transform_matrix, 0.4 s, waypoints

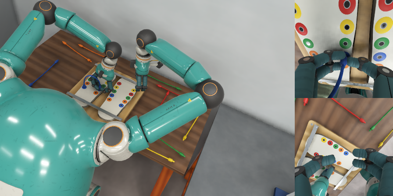R 431 -149 943, -1 -1 -100, -82 -57 2, 32, tips 0 -25 130, 12 24 131, -12 24 131. L 412 32 814, -18 16 -97, -13 -98 -14, 0, tips 0 13 129, 12 -5 130, -12 -4 130. Base. Camera -280 -398 1752, 62 17 -76, 43 -89 15
right matrix: 0.570 -0.821 -0.014 0.431 -0.821 -0.570 -0.014 -0.149 0.003 0.020 -1.000 0.943; gripper: 0.032; thumb: 0.000 -0.025 0.130; index: 0.012 0.024 0.131; middle: -0.012 0.024 0.131
left matrix: 0.976 -0.127 -0.175 0.412 -0.098 -0.982 0.162 0.032 -0.193 -0.141 -0.971 0.814; gripper: 0.000; thumb: 0.000 0.013 0.129; index: 0.012 -0.005 0.130; middle: -0.012 -0.004 0.130
base: 0.000 0.000 0.000

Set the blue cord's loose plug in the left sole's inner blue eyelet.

right matrix: 0.570 -0.821 -0.015 0.431 -0.821 -0.570 -0.014 -0.149 0.003 0.021 -1.000 0.942
left matrix: 0.976 -0.127 -0.177 0.411 -0.098 -0.982 0.162 0.032 -0.195 -0.141 -0.971 0.809; thumb: 0.000 0.007 0.126; index: 0.012 0.001 0.127; middle: -0.012 0.000 0.127
